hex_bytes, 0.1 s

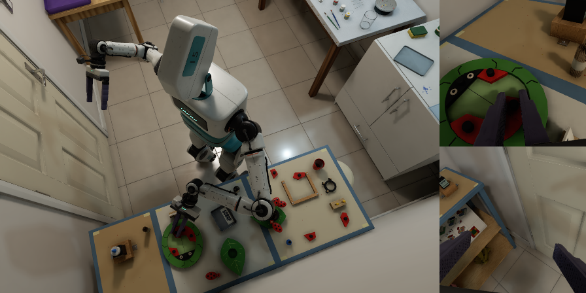R -623 1105 688, -20 65 -73, -76 36 54, 128. L -242 1302 113, -40 64 -66, -86 -1 51, 20. Base. Camera 1339, -3 92 38, 100 3 0

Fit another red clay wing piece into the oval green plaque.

800800800800800800000800800800800800800CFB800800800
